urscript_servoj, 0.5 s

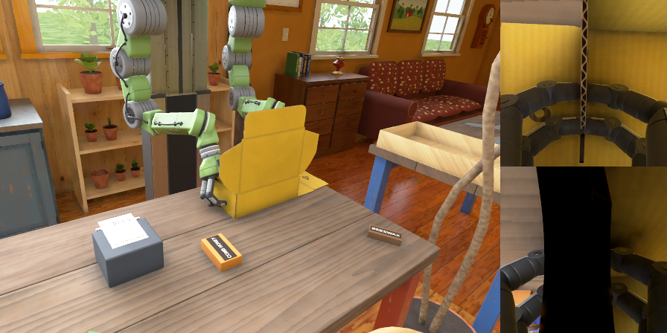R joints -14 -29 31 101 149 84 78, 474 -126 16, 55 2 -84, -4 100 0, 10, tips 18 -15 131, 18 11 131, -18 11 131, -18 -14 131. L joints -16 -33 52 83 26 -102 139, 450 113 8, 32 0 -95, 2 -100 0, 0, tips 18 6 129, 18 -8 130, -18 -5 129, -18 5 129. Torso joints 698. Base. Camera 1185 -612 538, -71 57 -41, 60 80 7
servoj([-0.2444, -0.4978, 0.5349, 1.7681, 2.6026, 1.4726, 1.3589]) # right
rq_move(235) # right
set_thumb([0.018, -0.015, 0.131]) # right
set_index([0.018, 0.011, 0.131]) # right
set_middle([-0.018, 0.011, 0.131]) # right
set_ring([-0.018, -0.014, 0.131]) # right
servoj([-0.2865, -0.5708, 0.9054, 1.4502, 0.4557, -1.7740, 2.4258]) # left
rq_move(255) # left
set_thumb([0.018, 0.006, 0.129]) # left
set_index([0.018, -0.008, 0.130]) # left
set_middle([-0.018, -0.005, 0.129]) # left
set_ring([-0.018, 0.005, 0.129]) # left
set_torso([0.698])
set_base([0.000, 0.000, 0.0000])

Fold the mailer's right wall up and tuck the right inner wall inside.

servoj([-0.2654, -0.5143, 0.4754, 1.7634, 2.6102, 1.3384, 1.4652]) # right
rq_move(255) # right
set_thumb([0.018, 0.002, 0.120]) # right
set_index([0.018, -0.014, 0.114]) # right
set_middle([-0.018, -0.014, 0.113]) # right
set_ring([-0.018, 0.010, 0.114]) # right
servoj([-0.2829, -0.5596, 0.8953, 1.4324, 0.4582, -1.7700, 2.4137]) # left
set_thumb([0.018, -0.012, 0.116]) # left
set_index([0.018, 0.021, 0.106]) # left
set_middle([-0.018, 0.021, 0.107]) # left
set_ring([-0.018, -0.021, 0.107]) # left
set_torso([0.696])
set_base([0.000, 0.000, 0.0001])
